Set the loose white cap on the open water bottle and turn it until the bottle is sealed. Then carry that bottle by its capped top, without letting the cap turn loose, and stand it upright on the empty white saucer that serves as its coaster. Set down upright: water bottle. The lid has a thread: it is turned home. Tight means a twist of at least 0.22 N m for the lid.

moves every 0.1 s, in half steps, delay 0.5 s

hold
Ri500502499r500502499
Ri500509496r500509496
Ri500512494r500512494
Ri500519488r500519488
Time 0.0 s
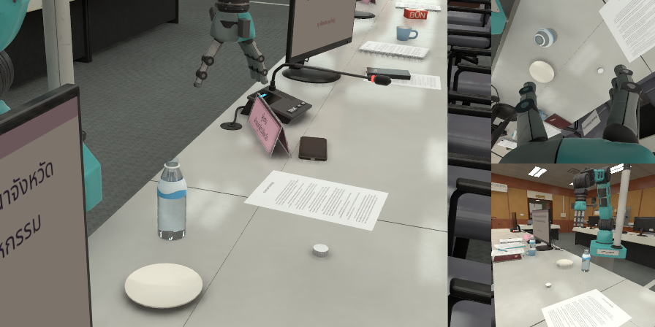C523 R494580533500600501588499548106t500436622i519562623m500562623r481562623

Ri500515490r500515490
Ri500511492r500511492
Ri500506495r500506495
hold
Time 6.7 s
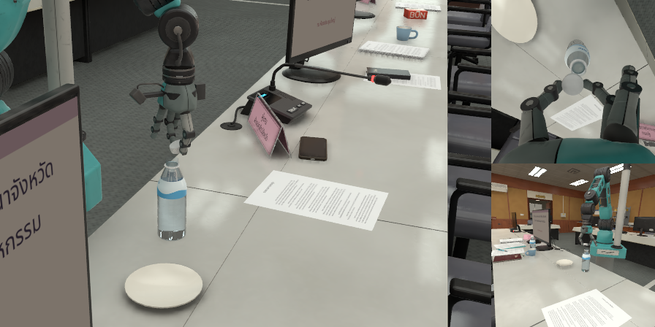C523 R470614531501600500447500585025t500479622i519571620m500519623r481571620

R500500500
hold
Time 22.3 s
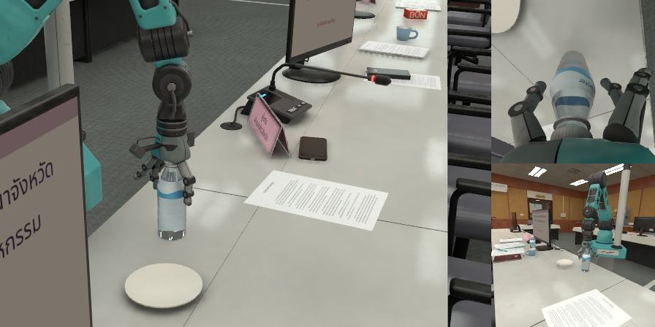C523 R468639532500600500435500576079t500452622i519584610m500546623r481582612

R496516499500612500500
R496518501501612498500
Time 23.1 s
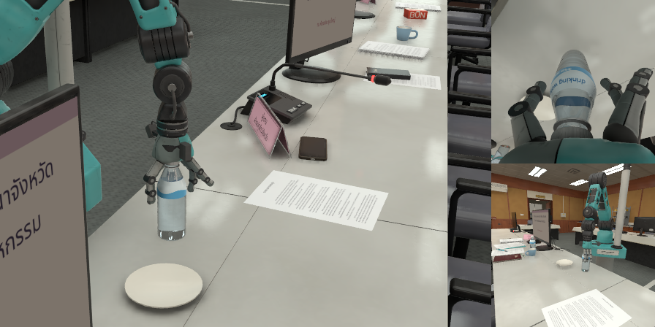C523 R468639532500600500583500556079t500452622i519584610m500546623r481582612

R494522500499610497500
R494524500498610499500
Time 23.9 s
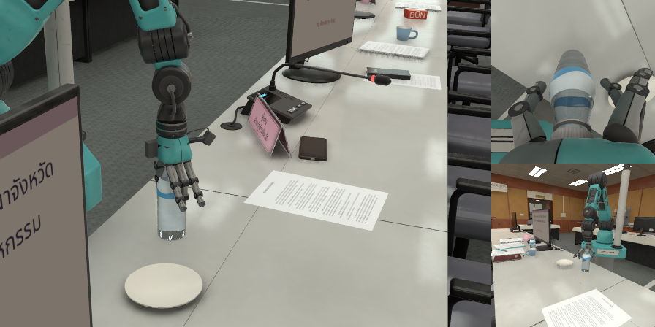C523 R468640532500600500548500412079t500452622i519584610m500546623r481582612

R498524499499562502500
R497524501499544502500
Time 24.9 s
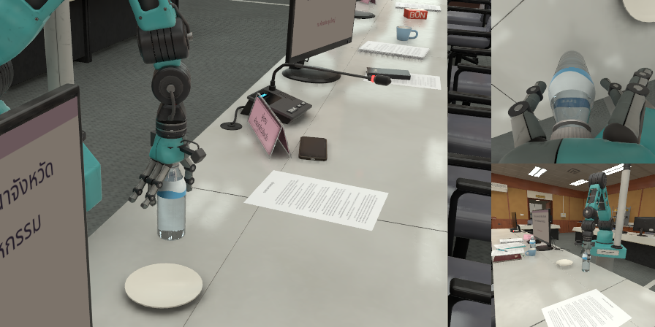C523 R467640532500600500434500425079t500452622i519584610m500546623r481582612

R496530499499526502500
hold
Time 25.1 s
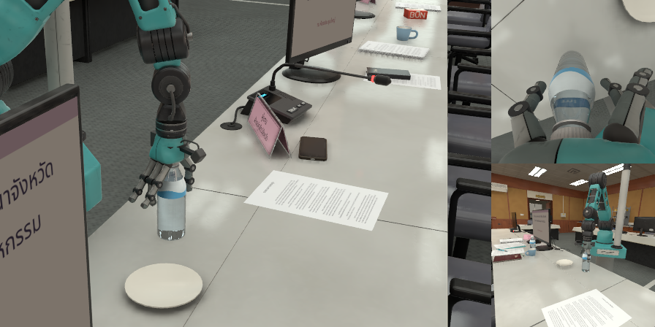C523 R467640532501600500432501426079t500452622i519584610m500546623r481582612

hold
R498530499499516502500
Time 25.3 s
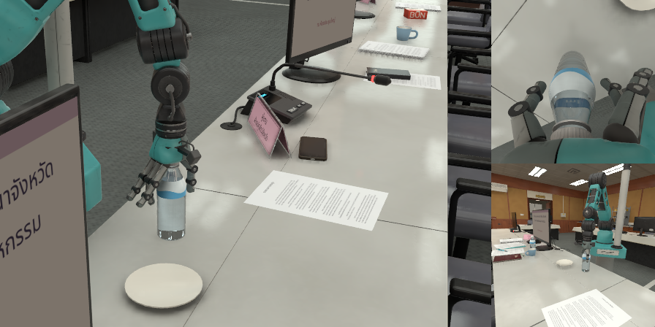C523 R467640532501600500422501437079t500452622i519584610m500546623r481582612

R498530499499528502500
R496530499499530502500
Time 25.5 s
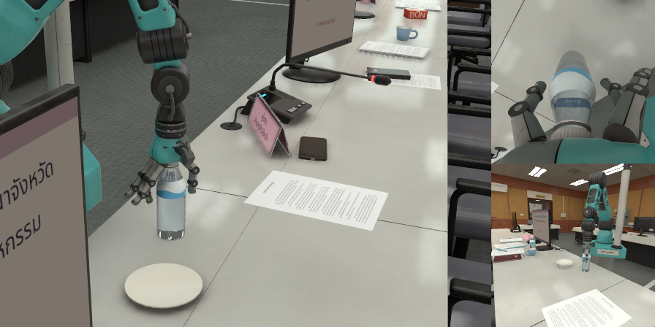C523 R467640532501600501415501448079t500452622i519584610m500546623r481582612

R496530499499528502500
R496530499499520502500
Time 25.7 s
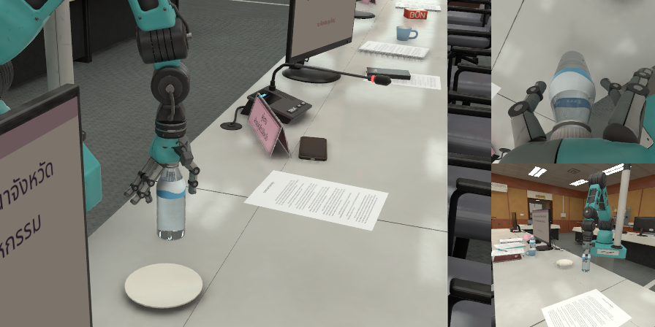C523 R467640532501600500414501449079t500452622i519584610m500546623r481582612

hold
hold
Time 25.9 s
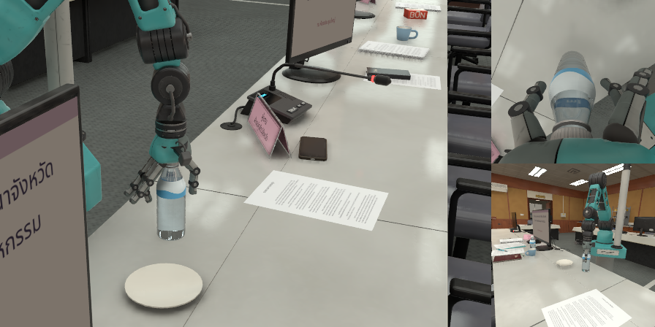C523 R467640532501600500411501455079t500452622i519584610m500546623r481582612

hold
hold
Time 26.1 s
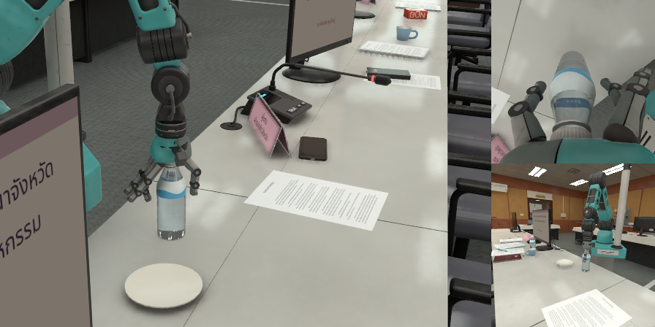C523 R467640532501600500407501464079t500452622i519584610m500546623r481582612

hold
hold
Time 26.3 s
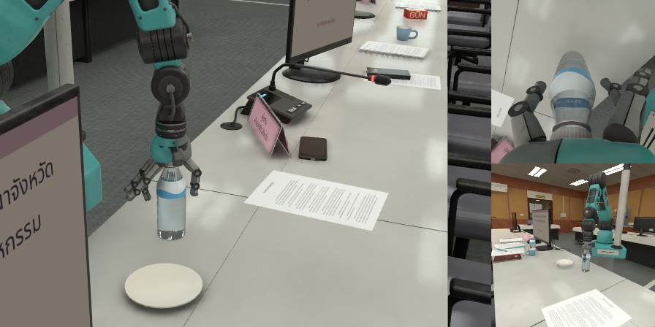C523 R467640532501600500405501469079t500452622i519584610m500546623r481582612

hold
hold
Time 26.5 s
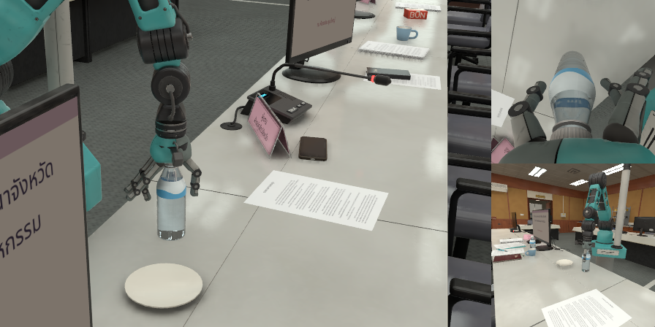C523 R467640532501600500405501469079t500452622i519584610m500546623r481582612

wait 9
R496532499499506502500
R496534499499510502500
R496534499499512502500
R496534499499512502500
hold
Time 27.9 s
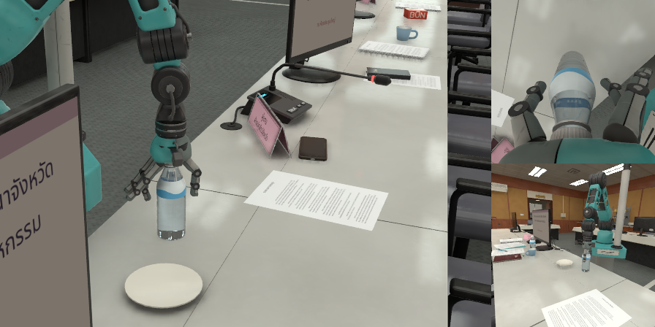C523 R467640532501600500405501469079t500452622i519584610m500546623r481582612

hold
R500508500499504502500t500502500i500502498m500498500
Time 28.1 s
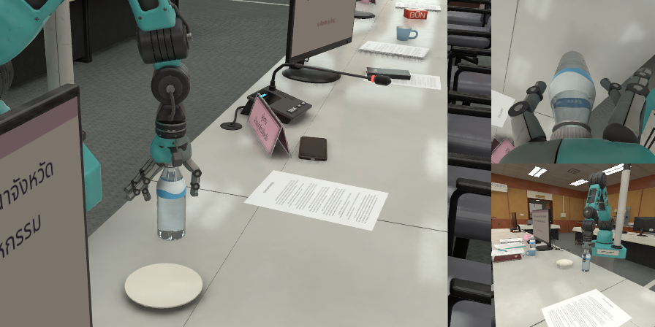C523 R467640532500600500404501470079t500452622i519584610m500546623r481582612

R502482501499502502500t500505500m500494500
R504458501500494500500t500508500m500491500
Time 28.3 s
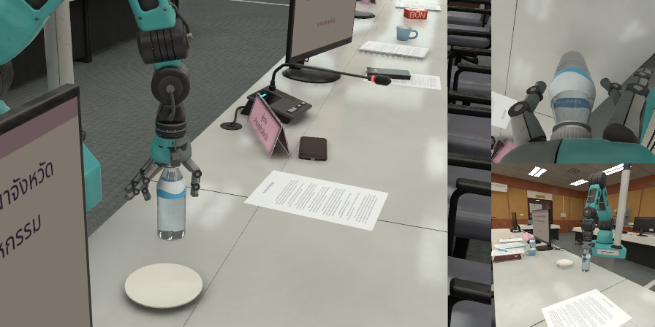C523 R467640532501600500403501474079t500452622i519584610m500546623r481582612

R502438501500484500500t500511500m500489500
R500434500500480500500m500489500
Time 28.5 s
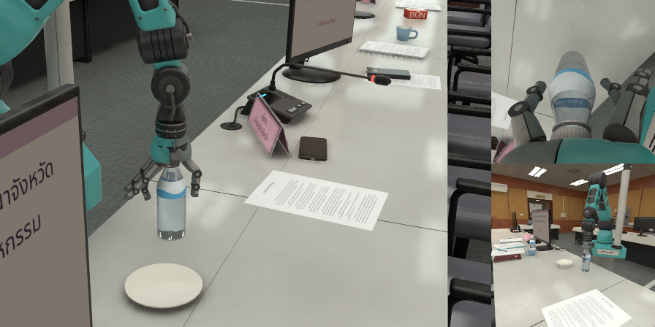C523 R467640532501600500403501475079t500452622i519584610m500546623r481582612

R500438500500480500500t500507500m500495500
R500452500500484500500t500505500m500495500
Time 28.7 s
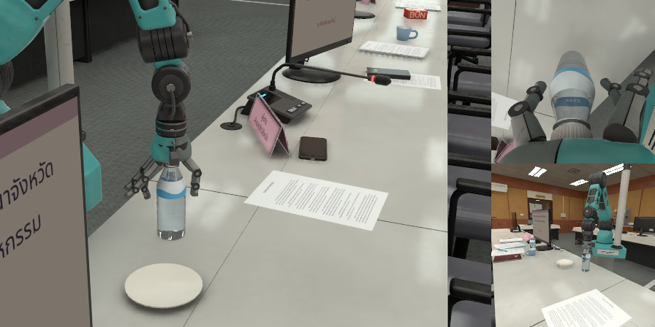C523 R467639532500600500403500476077t500453622i519584611m500545623r481582612

R500470500500490500500t500505500m500496500
R500484500t500498500m500499500
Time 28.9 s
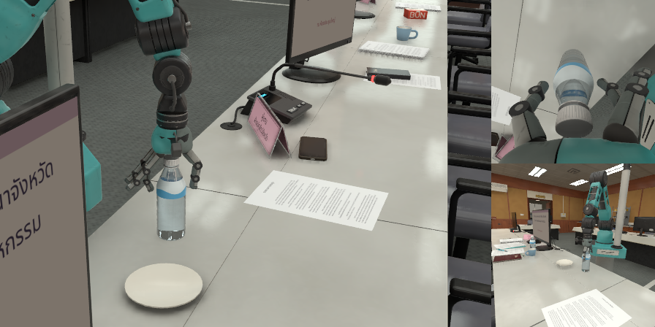C523 R468633532500600500404500472067t500457622i519584611m500540623r481582612

Rt500501499i500502498m500491499r500503497
Rt500501500i500503498m500499500r500504496
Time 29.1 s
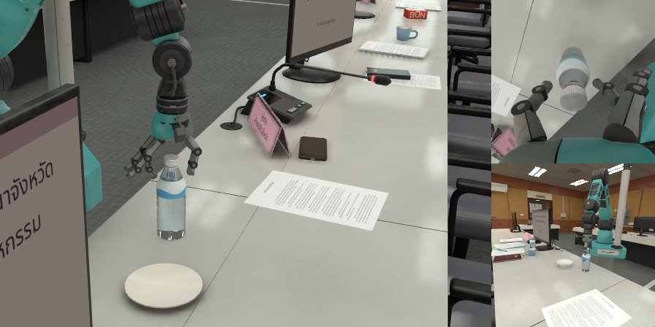C523 R468626532500600500407500465056t500463622i519584611m500533623r481582612

hold
Rt500505500i500502498m500495500r500504497
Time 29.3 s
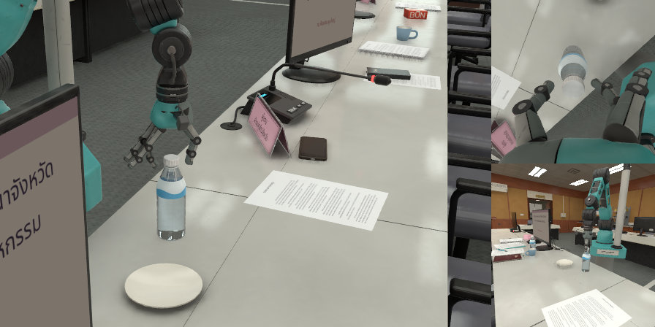C523 R468622532500600500409500459052t500465622i519584611m500532623r481582612

Rt500501500m500501500r500504496
Rt500501500i500501499m500501500
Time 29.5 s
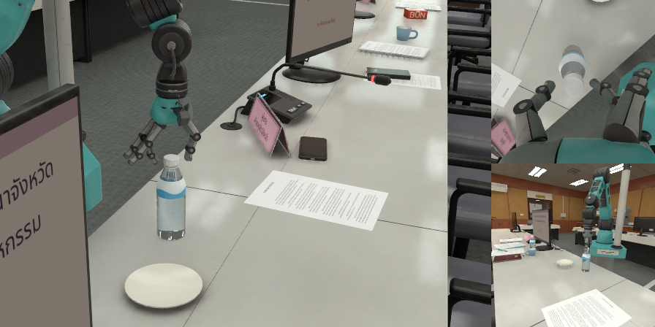C523 R467620532500600500409500458050t500465622i519584611m500530623r481582612

Rt500502500m500503500
Rm500498500
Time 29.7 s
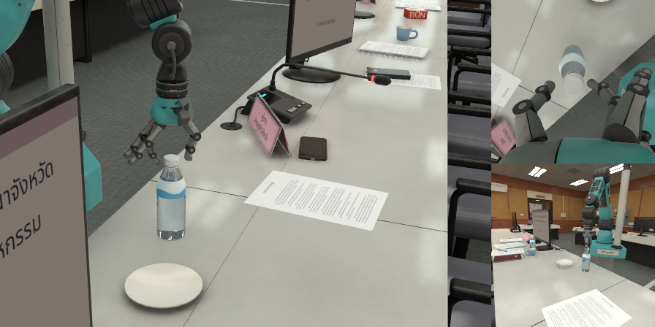C523 R467620532500600500409500459046t500466622i519584610m500527623r481582612

Rt500505500m500495500
R497500501t500505500
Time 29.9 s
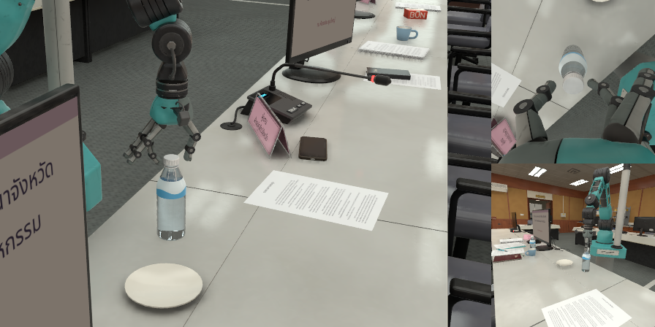C523 R467620532500600500409500459043t500468622i519585609m500526623r481583611

Rt500505500m500495500
Rt500505500m500495500
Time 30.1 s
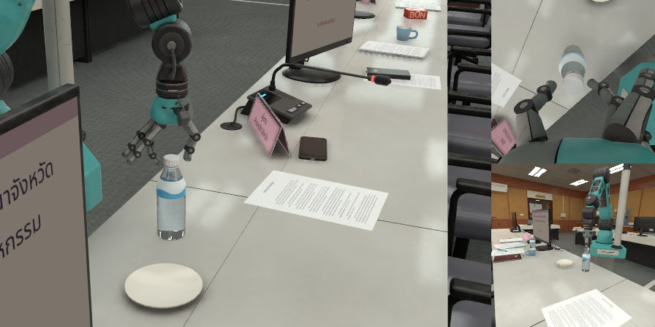C523 R468620532500600500409500459044t500468622i519586609m500527623r481585609

Rt500505500m500495500
Rt500506500m500496500
Rt500506500m500500501
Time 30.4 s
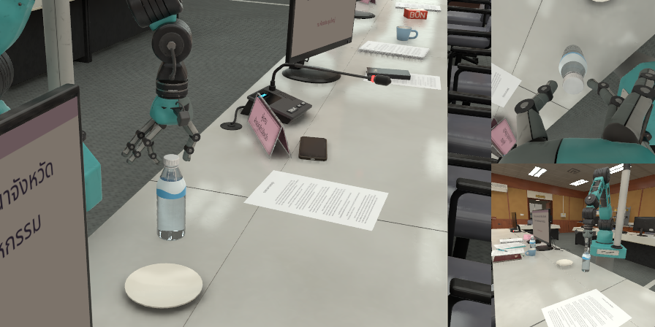C523 R468620532500600500409500459041t500470622i519586608m500526623r481586608

Rt500501500m500499500
Rt500506498i500498502m500489496r500499501
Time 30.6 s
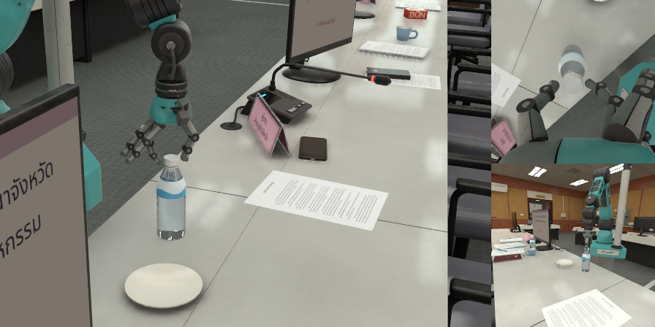C523 R467620532500600500409500459035t500473622i519586608m500523623r481586608

Rt500511496i500495504m500479492r500498502
Rt500516494m500475489r500495504
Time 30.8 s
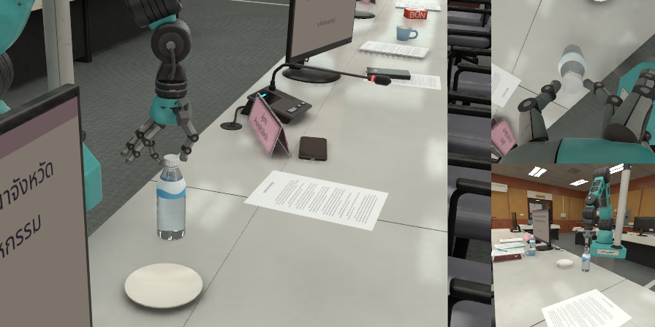C523 R467620532500600500409500459030t500475622i519586608m500520623r481586608

R500500500i500495504m500477490r500495504
Rt500516494i500495504m500477490r500495504
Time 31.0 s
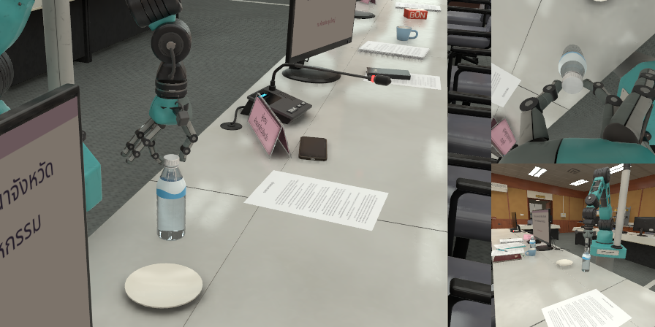C523 R467620532500600500409500459028t500478622i519586608m500520623r481586608

Ri500495504r500495504
Ri500494504r500494504
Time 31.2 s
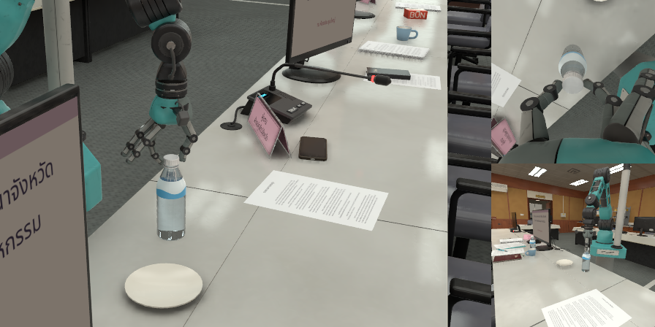C523 R467620532500600500409500459027t500478622i519586609m500519623r481586608

R500494500i500494504r500494504
R501490498i500494504r500494504
